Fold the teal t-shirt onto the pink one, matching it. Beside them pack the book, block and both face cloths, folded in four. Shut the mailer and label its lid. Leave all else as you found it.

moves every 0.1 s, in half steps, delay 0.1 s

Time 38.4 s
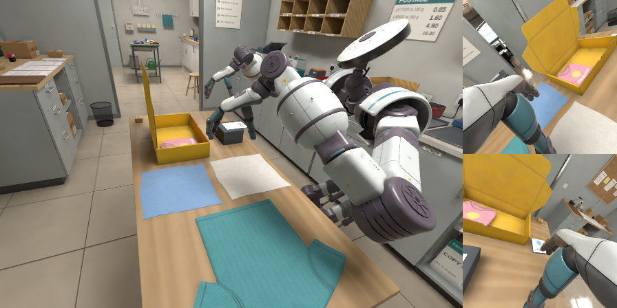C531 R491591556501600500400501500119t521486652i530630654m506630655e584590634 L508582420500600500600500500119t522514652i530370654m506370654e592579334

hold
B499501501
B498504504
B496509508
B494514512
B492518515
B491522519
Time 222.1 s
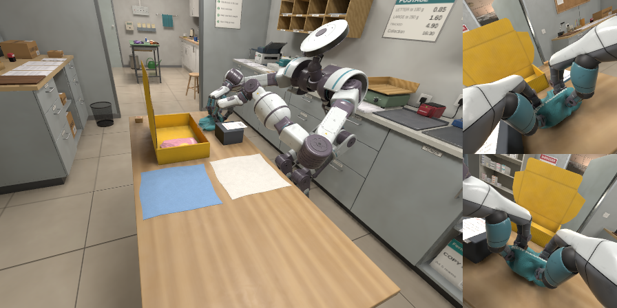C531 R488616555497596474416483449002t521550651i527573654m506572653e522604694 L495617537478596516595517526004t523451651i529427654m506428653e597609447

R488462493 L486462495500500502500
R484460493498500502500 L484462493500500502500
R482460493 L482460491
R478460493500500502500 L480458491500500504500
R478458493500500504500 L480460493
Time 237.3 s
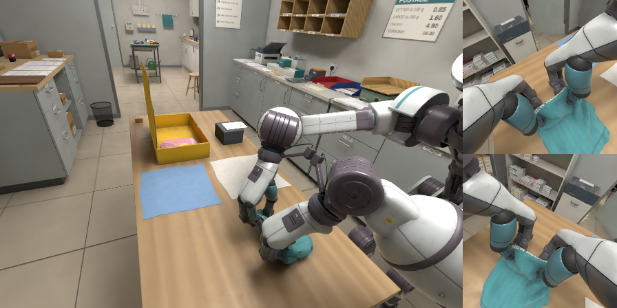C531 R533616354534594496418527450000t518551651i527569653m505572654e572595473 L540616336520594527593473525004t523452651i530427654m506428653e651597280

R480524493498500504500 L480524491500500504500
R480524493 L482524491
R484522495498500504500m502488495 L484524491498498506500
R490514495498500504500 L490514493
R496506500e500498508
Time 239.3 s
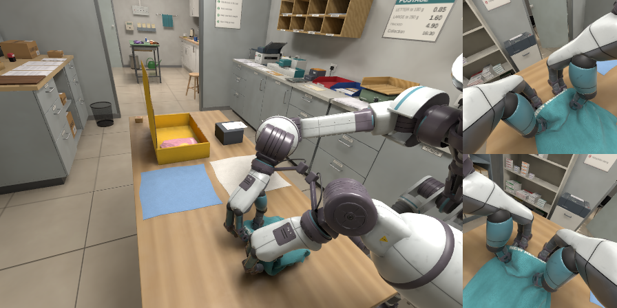C531 R523622351518598487415509448020t522538653i530578655m506578654e574600476 L531622332502598522596492526021t521463653i530422655m506422654e654602279

R500498500494500508500t500499500i500501500m500501500 L498498498498500508500t500501500
R500498500494500508500t500496500i500504500m500504500 L500498500498500508500t500504500i500495500m500495500
R500498500496500508500t500493500i500506500m500507500 L500496502498500508500t500507500i500493500m500493500
R500484500500500508500i500506500 L500484500496500508500
R502470502502500508500 L502470498494500506500
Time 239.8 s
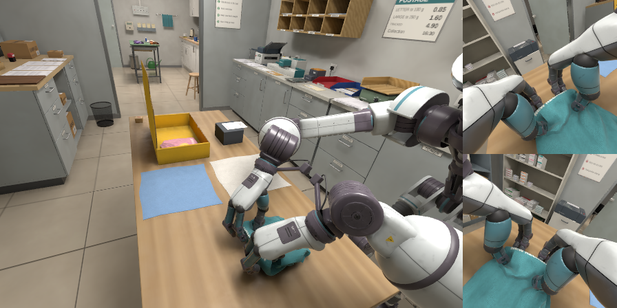C531 R523621350511598483415500448032t522532653i530584655m506585654e575602479 L531622332495598519596500527033t521468653i530415655m506415654e657604277

R502454502502500506500 L504454498494500504500
R500444504504502506500 L502442498494500502500e490466495
R500442504504500508500 L502442498494500502500e488462495
R500450506504500508500e492468502 L504450496492500502500
R505462516504502506500 L514464497492498502500
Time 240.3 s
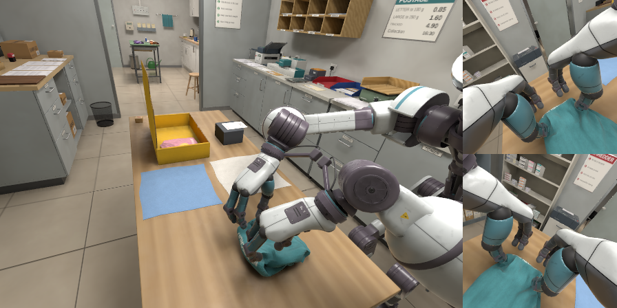C531 R523608351503599485415495448037t522530653i530587655m506587655e573596478 L531608331492599513596505526037t521470653i530413655m506413654e655597276

R510470531504504504500 L524470497494498502500
R519476549504504504500 L542476498494496500500
R528478566504504504500 L558476499494496500500
R536480576504504504500 L570480504494496500500
R539484582504502504500e518488577 L576484504494496500500
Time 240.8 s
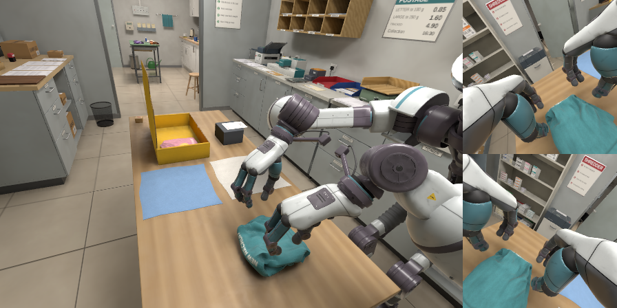C531 R527601364498599488413492451037t522530653i530587655m506587655e573592487 L542601330490599507595508529037t521470653i530413655m506413654e658593272

R541490581506502502500e520488577 L574488506494496500500
R544494575506504502500e520490567 L570492508494496498500
R544498565506506502500e519492559 L564498508494496496500
R545502559506508500500 L560502509496494496500e519494487
R549504557506508498500 L557504511496492496500e517492489
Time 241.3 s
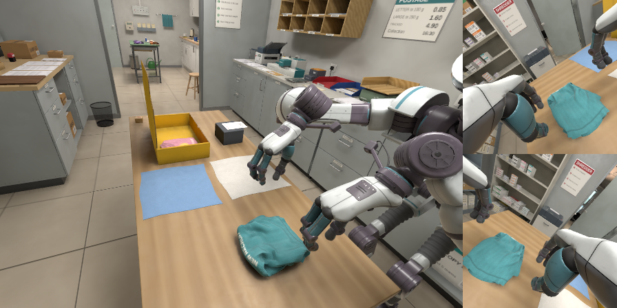C531 R537598382493599491412490454037t522530653i530587655m506587655e579590506 L559598331489599501594510532037t521470653i530413655m506413654e667593266

R551504555506508500500 L557502513496492496500e513494491
R555506553504508500500 L557506515496492496500e508498494
R553508549504508500500 L551508515496492496500e506500496
R532504530 L531506510e502500500
R512502509 L512504505498498498500e498498500
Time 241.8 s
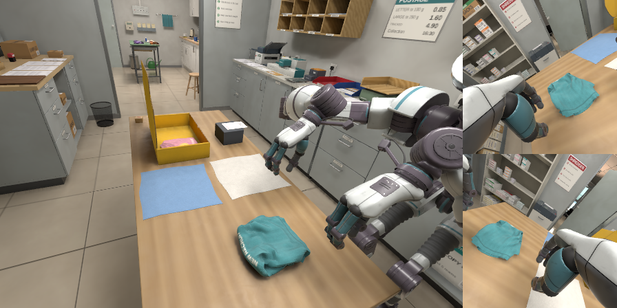C531 R552600398491599496409490461037t522529653i530587655m506587655e585588519 L575599334491600497592509539037t521470653i530413655m506413654e671592263

hold
hold
hold
hold
hold
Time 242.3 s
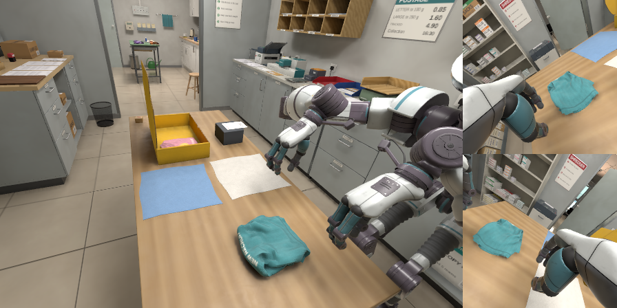C531 R553600398492600496408491461037t522529653i530587655m506587655e585588520 L576600335492600496592509539037t521470653i530413655m506413654e671592263

L500498500
hold
L500500502
hold
hold
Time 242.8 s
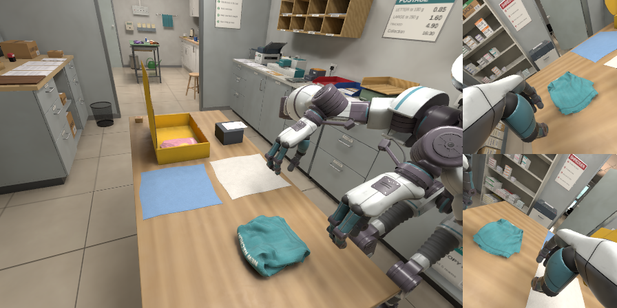C531 R553600398492600496408491461037t522529653i530587655m506587655e585588520 L576600335492600496592509539037t521470653i530413655m506413654e671592263

R490514465494494500500 L479514511506506504500
R480528433488488497500i500499500m500499500 L461528522510512507500i500501500
R477536421486486497500 L455538523512514509500
R480536429486486499500t500501500 L457536522511514511500t500499500m500501500
R487536439484486499500 L465536518511514511500
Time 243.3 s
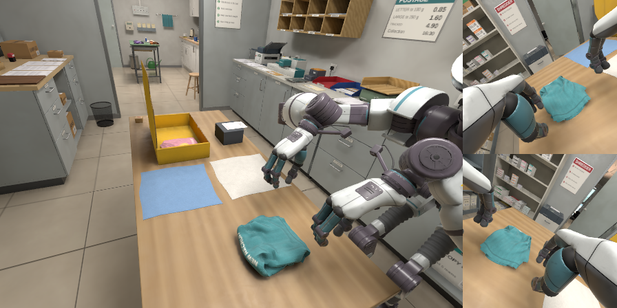C531 R549606385494599488412489454036t521529653i530586655m506586654e583593513 L568606340488599504594511532037t521471653i530414655m506413654e670597265

R491534447484488499500 L473536516511514511500
R493540454490492499500e501526482 L475540515e512528503
R497544456 L475544513e500520508
R498542466 L479542511502500502500
R499538476 L486538507
